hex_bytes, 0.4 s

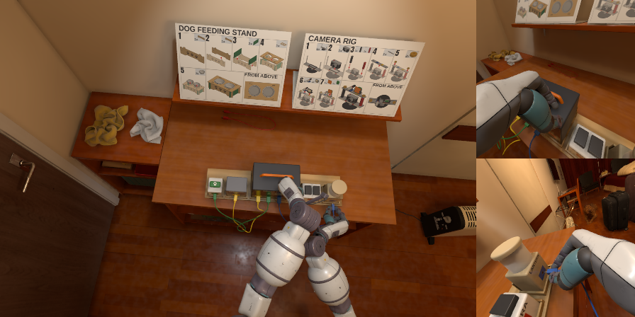R 446 1371 308, 13 58 80, 99 0 -16, 0, tips 21 41 153, 24 68 155, 9 56 79. L 250 1255 385, 34 88 34, 70 0 -71, 8, tips 21 -38 153, 23 -78 155, 9 -54 93. Base. Camera 2181, 1 93 38, 100 -1 0

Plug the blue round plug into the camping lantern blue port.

8317FD832800800800FFF800800800800800800800800800800800800800800800E5E7F97F4802800800800800800800800800800
